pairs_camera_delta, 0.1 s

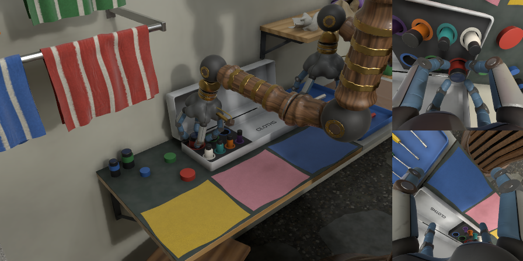R 417 -95 1262, 5 86 52, -80 34 -50, 195, tips 0 -110 179, 109 0 179, 0 109 179, -109 0 179. L 4 19 1302, -17 72 67, 2 68 -73, 57, tips 0 38 178, 38 0 179, 0 -38 179, -38 0 179. Base. Camera 1541, -5 -85 -52

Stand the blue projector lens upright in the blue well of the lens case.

R: position x=+0 y=+0 z=+0 rotation rx=+0.0 ry=+0.0 rz=+0.0 | L: position x=-2 y=-17 z=-13 rotation rx=-0.1 ry=-0.1 rz=+0.0 grip=-5 thumb thumb_x=+0 thumb_y=-1 thumb_z=+0 index index_x=-2 index_y=+0 index_z=+0 middle middle_x=+0 middle_y=+1 middle_z=+0 ring ring_x=+2 ring_y=+0 ring_z=+0 | base forward=+0 left=+0 turn_left=+0.0
